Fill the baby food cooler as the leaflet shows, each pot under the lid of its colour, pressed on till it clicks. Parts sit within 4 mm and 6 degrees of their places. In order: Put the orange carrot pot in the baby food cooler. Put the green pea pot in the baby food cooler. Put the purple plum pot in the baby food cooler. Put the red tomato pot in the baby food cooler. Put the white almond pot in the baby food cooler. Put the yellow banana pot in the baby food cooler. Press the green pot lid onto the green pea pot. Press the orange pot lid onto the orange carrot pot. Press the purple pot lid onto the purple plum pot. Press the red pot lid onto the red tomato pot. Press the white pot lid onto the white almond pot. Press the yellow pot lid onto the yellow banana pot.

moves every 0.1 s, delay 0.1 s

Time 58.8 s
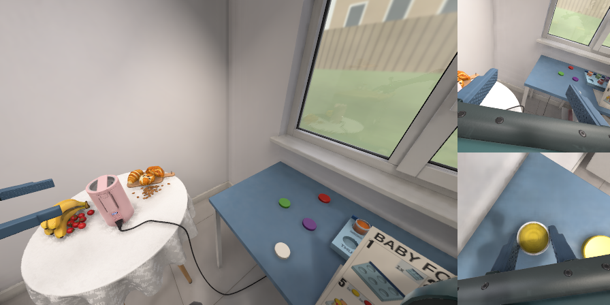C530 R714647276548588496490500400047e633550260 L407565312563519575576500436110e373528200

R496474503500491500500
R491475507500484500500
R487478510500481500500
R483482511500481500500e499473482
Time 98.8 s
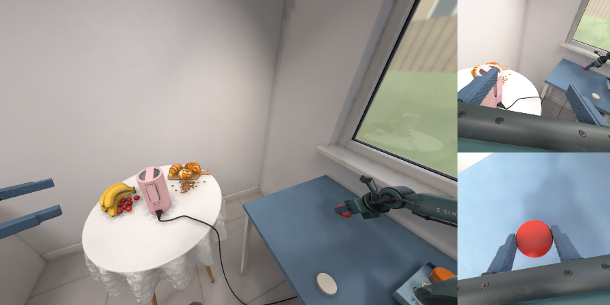C530 R621634358490587549598500519055e632548266 L407564312563519575576500436110e373527200

R487500501500494500500
hold
hold
hold
B498499500
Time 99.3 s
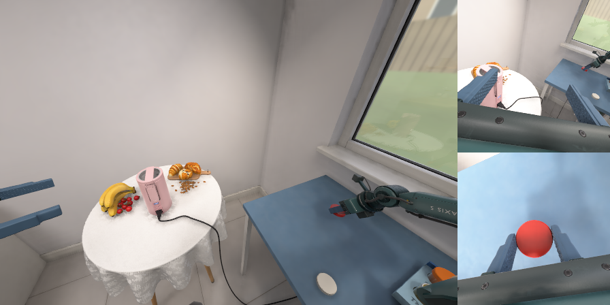C530 R617634359487587548596500526055e631549268 L407564312563519575576500436110e373527200

B491498500
B482496500
B472494500
B462491500
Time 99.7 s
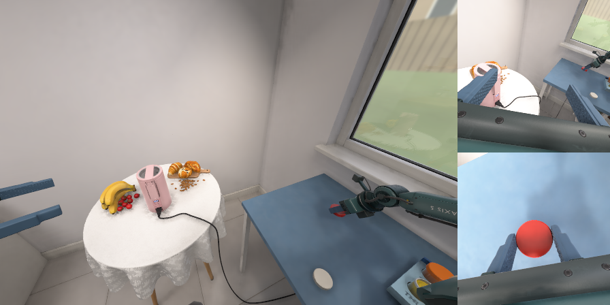C530 R617634359487587548596500526055e631549269 L407564312563519575576500436110e372527201

B454489499
B447488499
B442486500
B437485500
